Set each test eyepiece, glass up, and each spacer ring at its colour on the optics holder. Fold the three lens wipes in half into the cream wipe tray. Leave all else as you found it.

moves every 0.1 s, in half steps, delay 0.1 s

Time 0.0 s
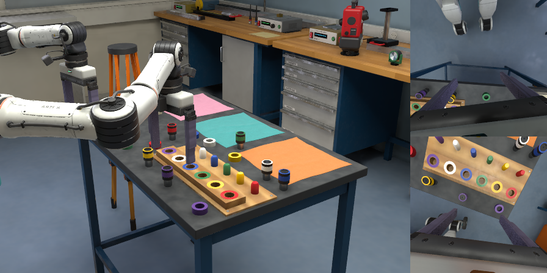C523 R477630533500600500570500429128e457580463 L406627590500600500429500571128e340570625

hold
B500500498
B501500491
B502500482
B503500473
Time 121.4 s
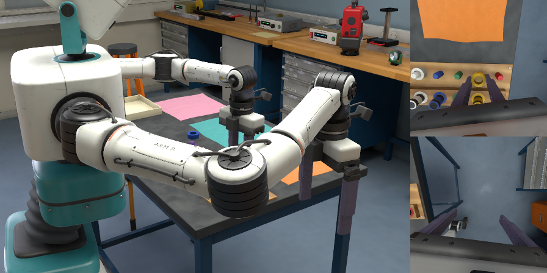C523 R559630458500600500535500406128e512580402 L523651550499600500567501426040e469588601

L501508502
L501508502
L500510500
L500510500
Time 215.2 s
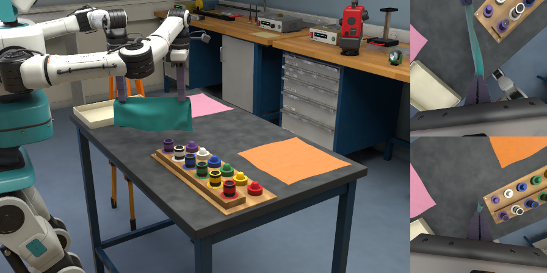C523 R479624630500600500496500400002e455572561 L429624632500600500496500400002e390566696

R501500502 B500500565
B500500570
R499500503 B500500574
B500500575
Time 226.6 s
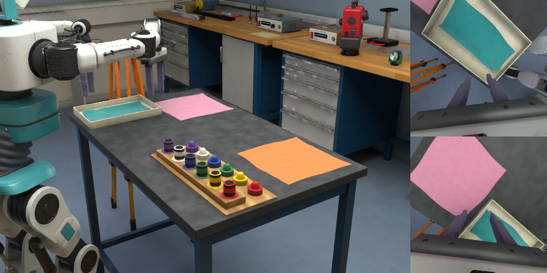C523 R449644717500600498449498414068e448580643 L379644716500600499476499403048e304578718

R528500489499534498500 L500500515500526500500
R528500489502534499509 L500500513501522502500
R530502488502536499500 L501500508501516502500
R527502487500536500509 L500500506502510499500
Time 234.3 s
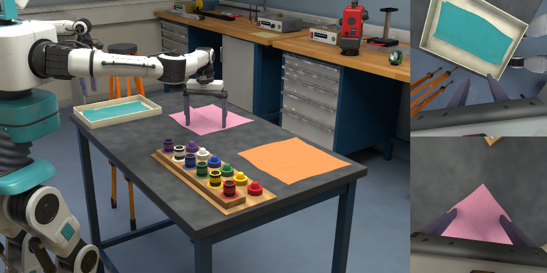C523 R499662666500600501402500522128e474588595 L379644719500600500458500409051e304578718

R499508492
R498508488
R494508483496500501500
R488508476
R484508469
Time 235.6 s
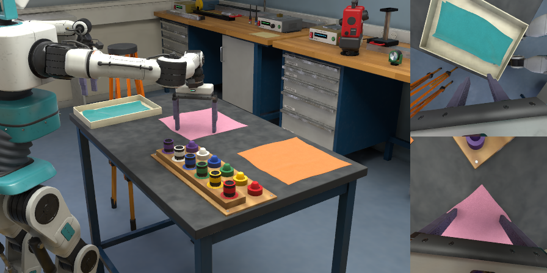C523 R488662654500600500403500523128e475586579 L379644719500600500458500409051e304578718

R465508476
R463508476
R462508474
R462506474
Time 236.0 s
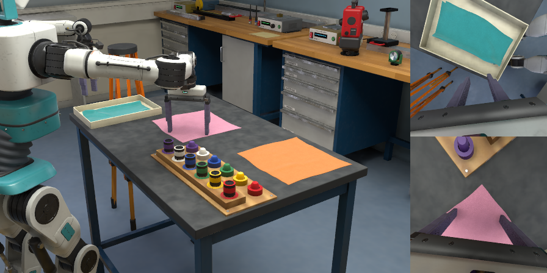C523 R481662649500600500403500523128e474585574 L379644719500600500458500409051e304578718

R462506474
R465506476
R465506476
R465506476498500501500
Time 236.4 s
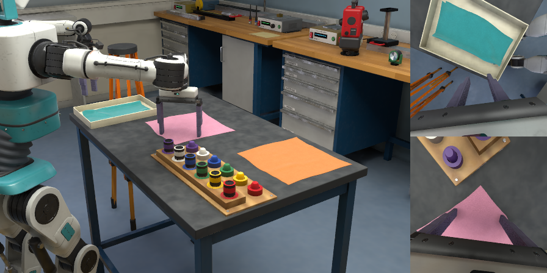C523 R474662645500600500403500523128e474585570 L379644719500600500458500409051e304578718

R463506476
R463508476
R463506476
R462506474496500501500
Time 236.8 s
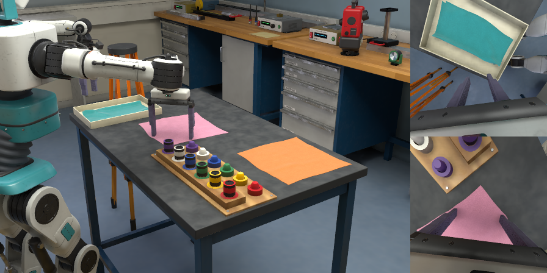C523 R467662640500600500403500523128e473584566 L379644719500600500458500409051e304578718

R463506476
R463506476498500501500
R463506476
R463506476498500501500
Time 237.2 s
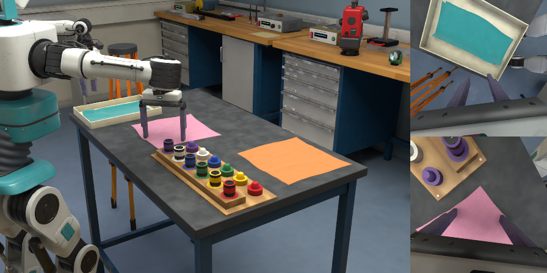C523 R460662636500600500403500524128e472583562 L379644719500600500458500409051e304578718

R463506476
R460506475496500501500
R463506476
R465506477498500501500
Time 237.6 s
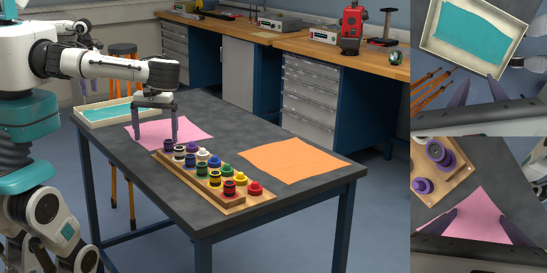C523 R453662632500600500403500525128e471582560 L379644719500600500458500409051e304578718

R471506482
R476506485
hold
hold
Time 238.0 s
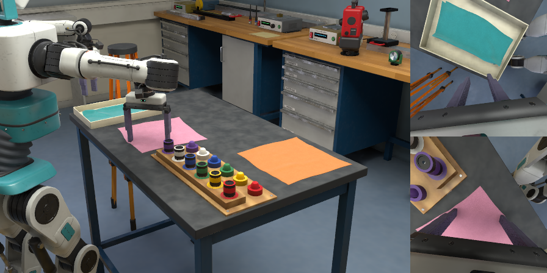C523 R449662629500600500403500526128e471582558 L379644719500600500458500409051e304578718

hold
R494500496
R494494496 L503500501
R497482499498500501500 L504500501500502500500
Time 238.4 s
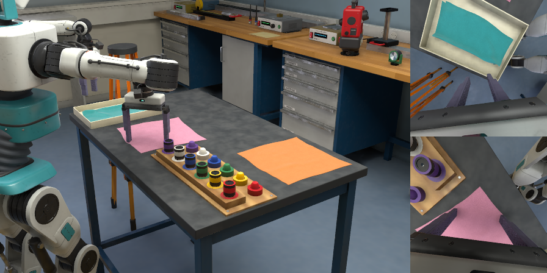C523 R448662628500600499403500526128e471582558 L379644719500600500458500409051e304578718

R500470500500500500500 L505500503
R500464500500492500500 L505500503500502500500
R500460500500482500484 L507500502500502500500
R506458500500474500500 L508500504500502500500
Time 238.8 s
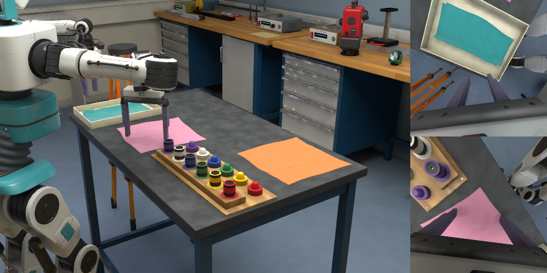C523 R448654628500600500402500519128e470580557 L381644719500600500456500410051e306578717

R513462500498468501466 L508500504500502500500
R521468500498466501500 L507500502500502500500
R529474499500468500464 L507500502500502500500
R537484497500468500500 L508500504500502500500
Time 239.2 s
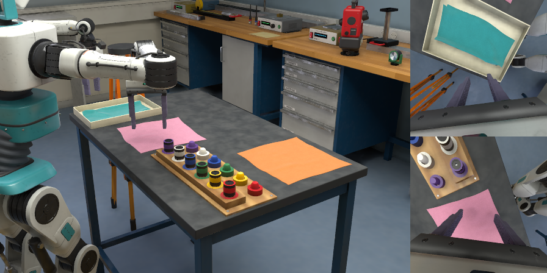C523 R452647628500600499400500494075e470579556 L382644720500600500455500411051e307578717

R541494497500466500483 L508500504500502500500
R544498499500466500500 L507500502500502500500
R542500499499468498494 L507500502502502499500
R537500499499472498500 L505500503502502499500
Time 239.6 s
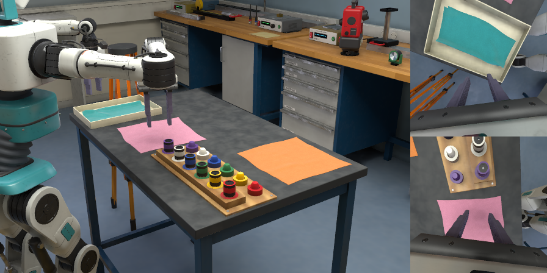C523 R462646628500600499405500469052e469578554 L384644721500600500453500411051e309578717

R533500498500476500500 L505500503500502500500
R525500498500482500500 L505500503
R516500499500488500500 L503500501500502500500
hold
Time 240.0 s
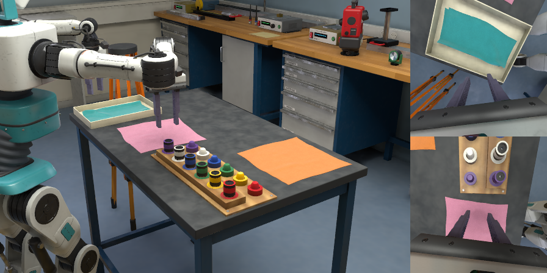C523 R467646627500600499410499456052e469578553 L385644721500600500452500412051e310578717

R503500501499498498500
hold
R498500501500500500500
hold
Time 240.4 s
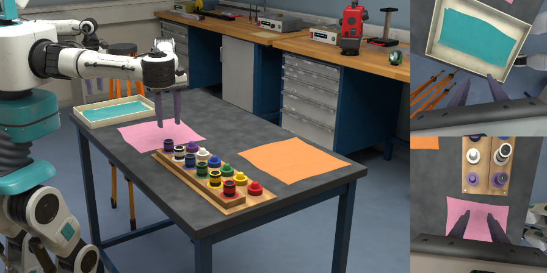C523 R467646628500600499411500455052e469578553 L385644721500600500452500412051e310578717

R501500502 B500500499
L502500499 B500500498
R499500504 L504502499 B500500496
R499500504500498500500 L506500498 B500500495
R500500506 L506500498500502500500 B500500494
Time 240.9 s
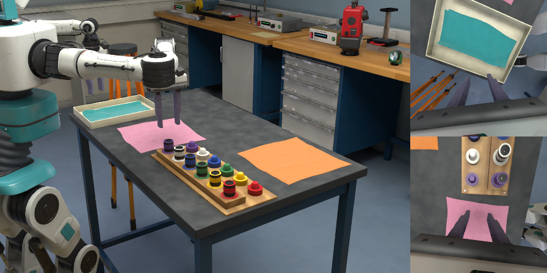C523 R467646627500600499410500456052e469579553 L386644721500600500451500413051e312578717

R499500509500498500500 L506500498 B500500492
R497500511500498500500 L506500498 B500500490
R498500513500498500500 L505500496500502500500 B500500489
R497500516500496500500 L505500496 B500500488
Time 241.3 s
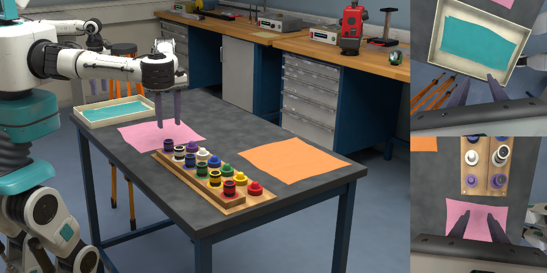C523 R468646626500600499410500456052e468579552 L391644719500600500448500415051e316578717

R496500520500494500500 L506500498 B500500487
R497500522 L506500498 B500500485
R495500525500496500500 L504500499 B500500484
R496500527500494500500 L503500497500502500500 B500500483
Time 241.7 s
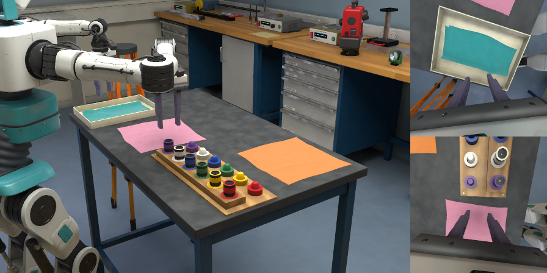C523 R468646625500600498410500457052e468581551 L397644716500600500444500417051e323578718

R495500529500492500500 L503500497 B500500482
R495502529500492500500 L504500499 B500500481
R495502531502494499500 L504500499 B500500480
R494500533502494499500e511500534 L504500499 B500500480
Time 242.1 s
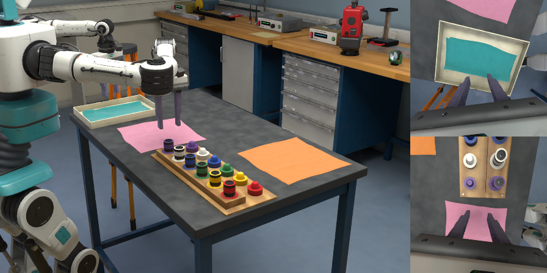C523 R468646624500600498410500457052e468583550 L404644712500600500438500421051e330578718

R493500536500492500500 L503500497500502500500 B500500479
R493500538500492500500 B500500478
R493500538500492500500 L504502499 B500500477
R493498538500490500500 L504500499 B500500477
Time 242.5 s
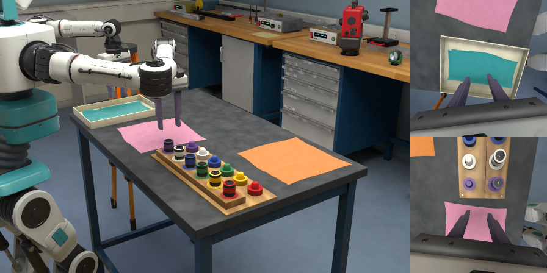C523 R468646623500600499409500458052e467584549 L412644707499600500433500426051e339578718

R494500540500490500500 B500500477
R493500542502492499500 B500500476
R493500542502492499500 L501500497 B500500476
R493500542500490500500 B500500476
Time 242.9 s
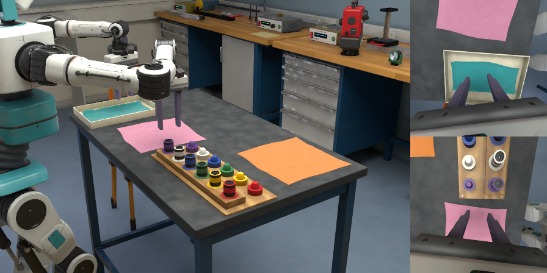C523 R468646623500600499409500458052e466585549 L419644702499600500428500430051e345578718

R493500542500490500500 B500500476
R493500542500490500500 B500500476
R493500542500490500500 B500500476
R493500544500490500500 B500500476
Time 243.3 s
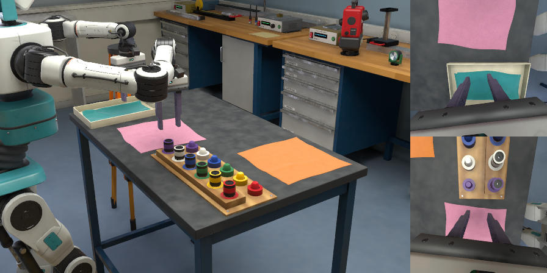C523 R468646623500600498409499458052e464586549 L427644695500600500423500437051e356578716

R493500544502490499500 B500500476
R493500542502492499500 L501500502 B500500477
R493500542500492500500 L499500503 B500500478
R493500542500490500500 B500500478
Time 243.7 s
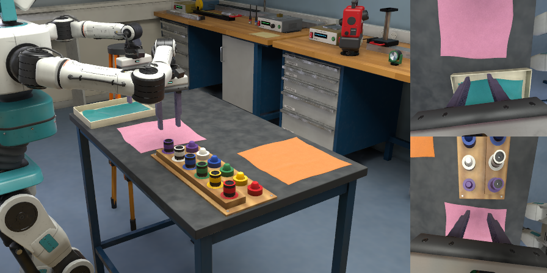C523 R468646623500600499409500459052e461587550 L433644688500600500418500443051e364578715

R494500540500490500500 L499500503 B500500479
R493500538500492500500 L498500501 B500500480
R493500538500492500500 L498500501 B500500481
R493500538501492497500 L499500503 B500500481
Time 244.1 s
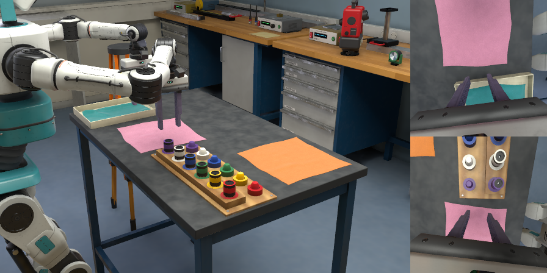C523 R468646623500600498409499458052e460587550 L438644683500600500415500447051e370578714

R495500535501492497500 L497500503 B500500482
R496500533500492500500 L497500503500498500500 B500500484
R495500531500492500500 L497500503 B500500485
R493500532500494500500 L497500505 B500500486
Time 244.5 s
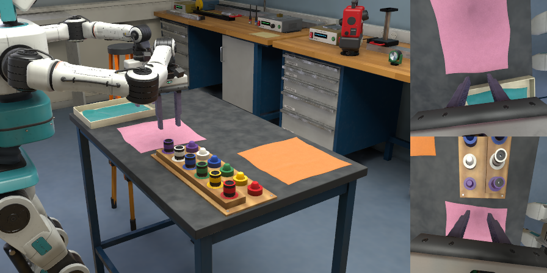C523 R468646624500600498410500457052e457587552 L442644678500600500412500452051e376578712

R494500527500494500500 B500500487
R495500525500494500500 L497500503 B500500488
R497500522502496499500 L497500505500498500500 B500500490
R497500522502496499500 L497500505 B500500491
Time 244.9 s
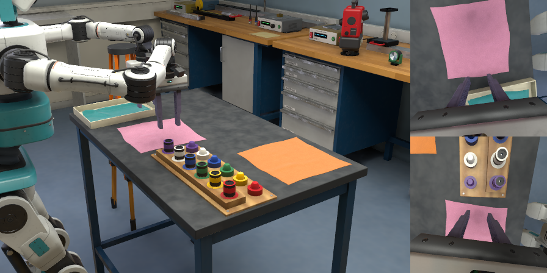C523 R468646625500600498410500457052e456587553 L444644674500600500411500455051e380578711

R496500520500496500500 L497500505 B500500493
R497500516500496500500 L497500505500498500500 B500500494
R498500513500496500500 L497500505 B500500496
R499500511 L497500503 B500500497
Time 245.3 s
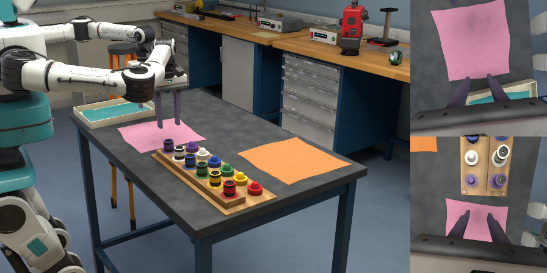C523 R468646626500600499410500456052e455587554 L445644673500600500410500456051e381578712

R499500509500498500500 L496500506
R498500507 L496500506500498500500
R499500504 L497500503
R499500503 L499500503
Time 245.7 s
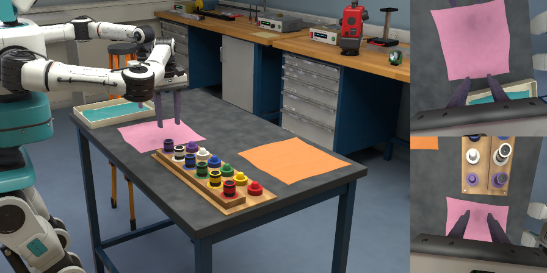C523 R467646628500600499411500455052e455587555 L445644674500600501411500455051e380578712

hold
hold
hold
R500504500 L500506500
R502510499 L502512499
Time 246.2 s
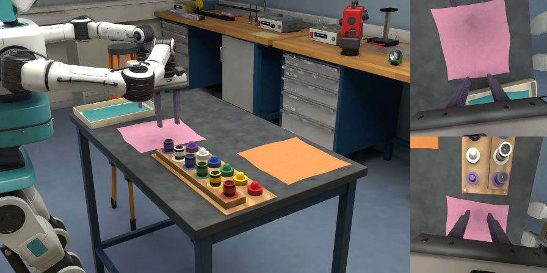C523 R467646628500600499411500455052e455587555 L444644674500600500411500455051e380578712

R502518499 L501520497
R503524501 L501526497
R503530501 L503532497
R503534501 L503538497
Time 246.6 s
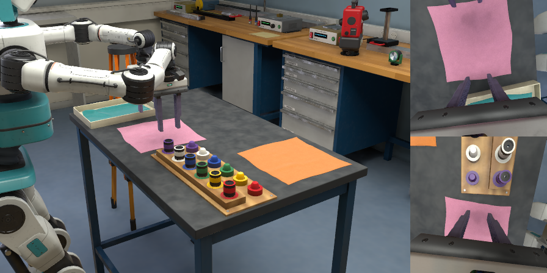C523 R468651628500600499411500455052e454590555 L445650674500600501411500455051e381581712

R503536501503500501500 L502540499
R503534501 L502538499
R500530500 L502534499
R498526501 L500530500
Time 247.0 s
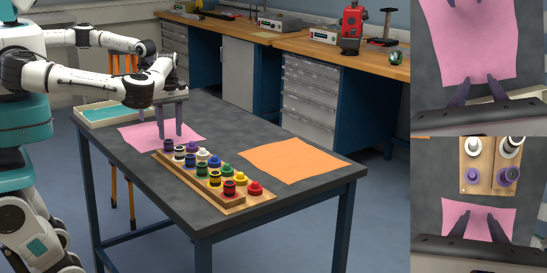C523 R468659628500600500411499455052e454593555 L446658673500600500411500455051e381585711

R500518500 L500522500
R500510500 L500514500500500500500
R500506500 L499508498
hold
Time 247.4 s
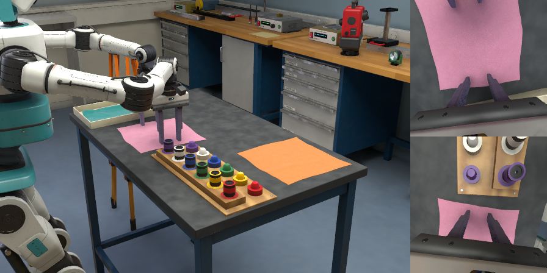C523 R468662628500600500411500455052e453594555 L445662673500600500411500455051e381587711

L500500500
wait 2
R500502500 L500502500
R500504500
L500504500
R500502500
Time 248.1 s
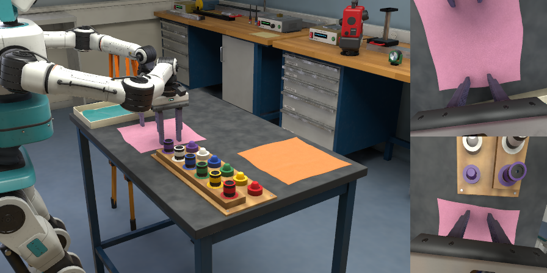C523 R468662628500600500411500455052e453595555 L445662673500600500411500455051e381587711

R500504500 L500502500
L500504500
R500504500
L500506500
R500506500
R502506499500500500500
hold
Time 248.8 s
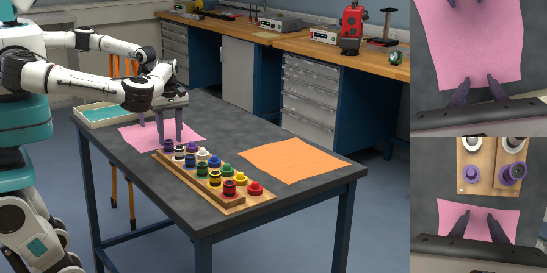C523 R468662628500600500411500455052e453595555 L445662673500600500411500455051e381587711

R500508500
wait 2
R502508499500500500490 L500506500500500500491
R502506499500500500490
R500506500500500500490
hold
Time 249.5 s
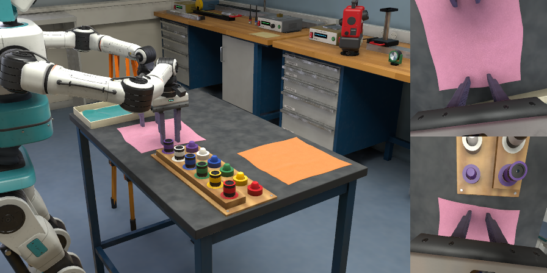C523 R468662628500600500411500455043e453595555 L445662673500600500411500455043e381587711

hold
hold
R502508499500500500492 L500504500498500501492
L500506500
L500506500500500500500
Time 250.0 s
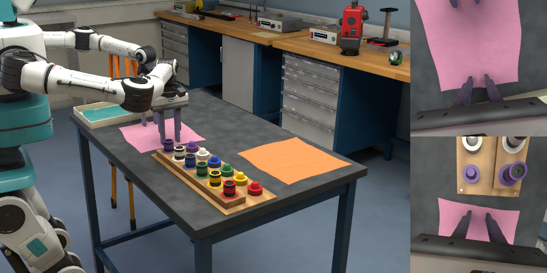C523 R468662628500600500411500455043e453595555 L445662673500600500411500455035e381587711

R500506500
hold
L500508500
R500506500500500500492 L500508500500500500491
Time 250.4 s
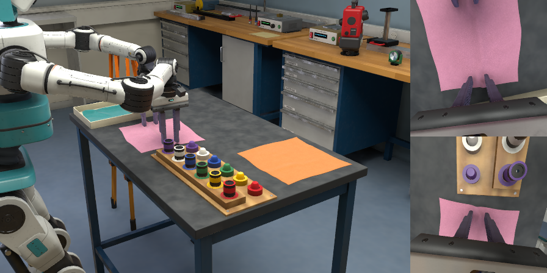C523 R468662628500600500411500455035e453595555 L445662673500600500411500455035e381587711

L500508500500500500490
R502508499 L500508500500500500490
hold
hold
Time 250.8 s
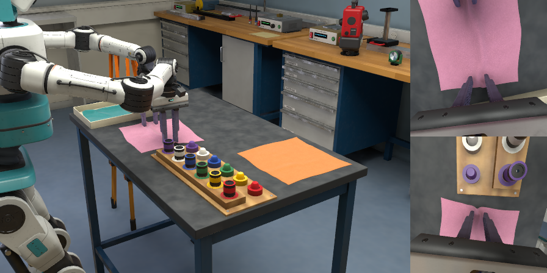C523 R468662628500600500411500455028e453595555 L445662673500600500411500455032e381587711

R502506499
R502506499500500500490 L501506502500500500493
R500506500500500500490
R502508499500500500490
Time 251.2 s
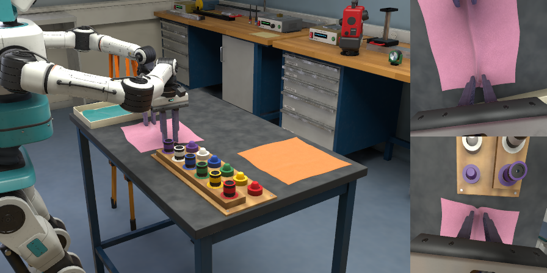C523 R468662628500600500411500455028e453595555 L445662673500600500411500455020e381587711

hold
R500506500 L501508502
hold
R502506499500500500491 L501508502500500500490
R502508499500500500491
R502508499500500500491 L501506502
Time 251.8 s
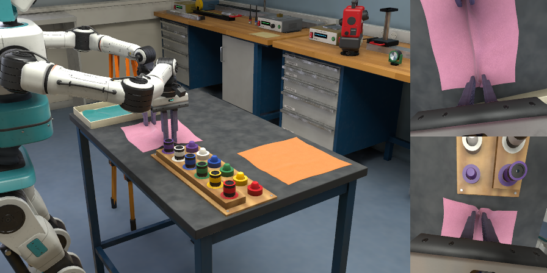C523 R468662628500600500411500455018e453595555 L445662673500600500411500455020e381587711

R502506499
hold
L501508502
R502506499500500500495 L501508502500500500495
